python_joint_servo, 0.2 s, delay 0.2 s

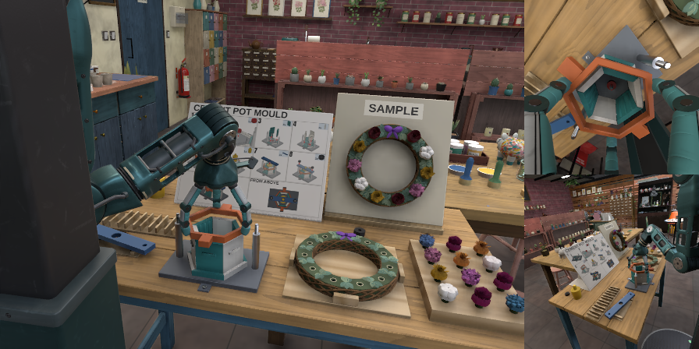R joints 47 -11 128 35 -94 129, 296 -141 120, 0 1 -100, -97 -23 0, 125, tips 0 -73 153, 61 35 153, -60 35 153. Torso joints 751. Base. Camera -412 -325 520, 92 11 -37, 14 -99 4
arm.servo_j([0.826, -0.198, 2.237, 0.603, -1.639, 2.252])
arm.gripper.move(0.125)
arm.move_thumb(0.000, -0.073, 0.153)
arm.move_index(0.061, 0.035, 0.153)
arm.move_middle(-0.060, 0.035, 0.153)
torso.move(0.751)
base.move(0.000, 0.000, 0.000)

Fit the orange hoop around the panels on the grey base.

arm.servo_j([0.830, -0.207, 2.203, 0.604, -1.603, 2.230])
arm.gripper.move(0.110)
arm.move_thumb(0.000, -0.050, 0.155)
arm.move_index(0.031, 0.014, 0.153)
arm.move_middle(-0.030, 0.015, 0.151)
